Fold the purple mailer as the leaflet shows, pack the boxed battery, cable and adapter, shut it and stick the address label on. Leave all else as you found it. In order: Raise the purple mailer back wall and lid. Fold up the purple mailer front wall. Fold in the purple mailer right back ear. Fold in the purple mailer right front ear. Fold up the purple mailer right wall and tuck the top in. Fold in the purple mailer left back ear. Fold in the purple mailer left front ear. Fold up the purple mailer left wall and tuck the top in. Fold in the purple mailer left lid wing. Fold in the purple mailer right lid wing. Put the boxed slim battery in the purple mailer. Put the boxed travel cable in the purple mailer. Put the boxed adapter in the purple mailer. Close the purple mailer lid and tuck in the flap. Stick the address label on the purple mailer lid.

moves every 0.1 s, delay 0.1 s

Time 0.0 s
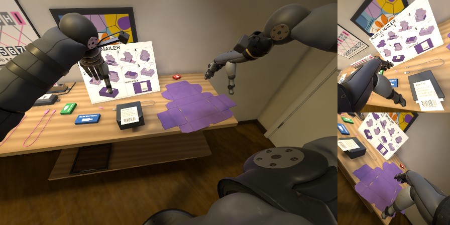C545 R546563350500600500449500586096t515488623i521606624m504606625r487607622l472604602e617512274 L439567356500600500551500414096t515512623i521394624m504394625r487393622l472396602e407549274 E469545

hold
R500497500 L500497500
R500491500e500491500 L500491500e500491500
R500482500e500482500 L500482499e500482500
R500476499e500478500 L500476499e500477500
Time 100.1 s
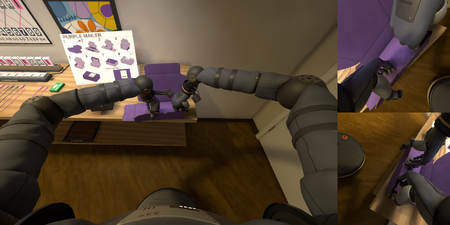C551 R519630353534594501406534498000t518538624i520556620m507545563r490543556l478542551e587558313 L481632347492592461481461410061t515491624i521415625m505414626r487415622l472413609e408572308 E500552

R498517500t500499500i500501500 Li503478497
R499513500t501499499i501504501 Li503478497m499497501
R499506500500499499500t501500499i501505502
R498500501t500494499i500510503m500499502r500499502l500499501
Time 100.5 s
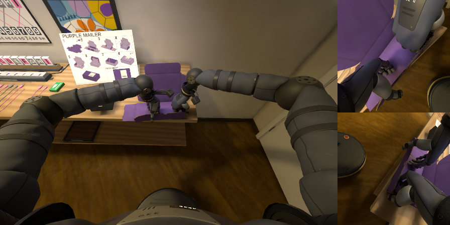C552 R519632351536593500407536497003t517533624i520557620m507545563r490543556l478542551e587559312 L481631346493592461481460410059t515491624i521417625m505416625r487415622l472413609e408572306 E500552

R498498502t499488500i499517504m500499506l501498503 Li503476497
R499497502500500500500t498487500i495521504m500498507r500498506l501498506
R500497503t498492500i495520502m500499507r500499504l500500504 Li504476497
R500498503500500501500t499499500i496514500m499500506l500499503
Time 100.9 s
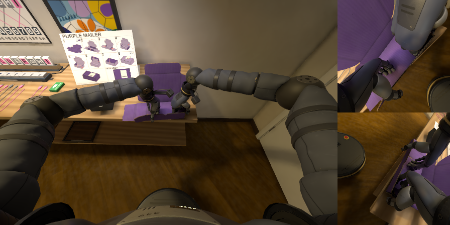C551 R519631351535594501406535496024t516521624i518577625m507543569r490541560l479540555e587558312 L481632347493592461481460410060t515491624i521417625m505416625r487415622l472413609e408572307 E500552

R499499503i495508499r500500502l500500502 Lm498495501
R499500503i496502500
Ri499494500r500500502l501500502 Li504475497m498495500
Rt499501500i502488500r500500502
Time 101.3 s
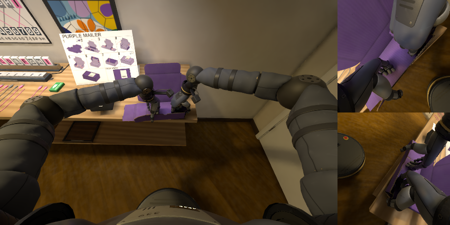C551 R518629351534594501406534497029t516521624i512586625m506543574r490541563l478540558e588558312 L481632347493592461481460410060t515491624i521417625m504416625r487415622l472413609e408572307 E500552

Ri502487500m501500501
Rt500504499i502496500r500500502
Rt502522495i503483498m500500498r500500499l500500499
Rt504537487i505469492m500500497r500500497l500500497 Lm500496501
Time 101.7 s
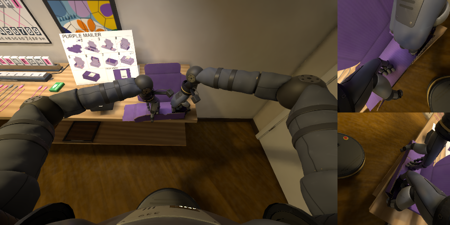C551 R518629351534594501406534497025t515521624i514579625m507543574r490541565l479539559e588558312 L481632347493592461481460410060t515491624i521417625m503415625r487415622l472413609e408572307 E500552

R501503503t504541483i505462488
R500503503t504541482i504464487m500500497r500500497 Lm500497501
Rt504536486i504469491m500500497r500500497l501501498
Rt503533488i501472492m500500497l501501498 Li503474496m500497501
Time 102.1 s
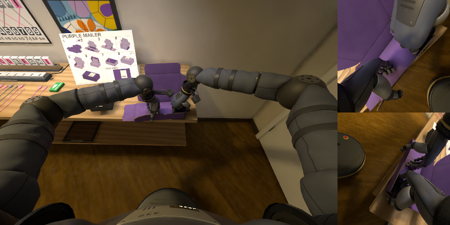C551 R519630351535594501406535497016t517527623i523572624m506544571r491541562l479539556e588558312 L481632347493592461481460410060t515491624i521417625m503415625r487415622l472413609e408572307 E500552

Rt503531489i494475493m500500497r499500497l501501498 Lm501497501
Rt504524491i497486495m500500497l500500498
Rt505514496i498503502m500500497r500501497l500500498
Rt506510497i498507503m500500497l500500498
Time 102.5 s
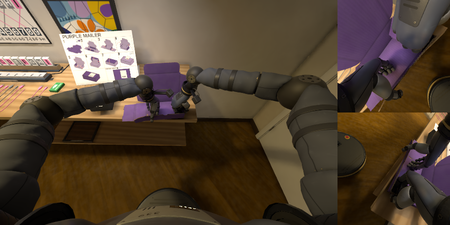C551 R519630351535594502406535495000t510535622i518552619m506544567r490541559l479540553e588558312 L481632347492592461481461410061t515491624i521415625m504414625r487415622l472413609e408572307 E500552

Rt506506499i498511504m500500497r500501498l500501498 Lm501499501
Rt505502500i498511503r499501499
Rt505500501i498512503m500501498r499501499 Li503476497
Rt504499501i498512503m500501500r500501500
